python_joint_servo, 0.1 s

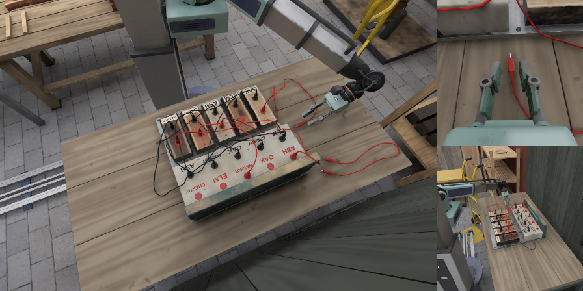R joints 40 75 138 138 -45 -108 -56, 410 -508 863, -79 -21 -57, -25 97 0, 29. Torso joints 696. Base. Camera 14 -905 1606, 5 41 -91, 99 -13 -1
arm.servo_j([0.706, 1.306, 0.138, 0.138, -0.783, -1.881, -0.975])
arm.gripper.move(0.029)
torso.move(0.696)
base.move(0.000, 0.000, 0.000)

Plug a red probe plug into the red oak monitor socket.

arm.servo_j([0.718, 1.272, 0.134, 0.134, -0.799, -1.825, -0.984])
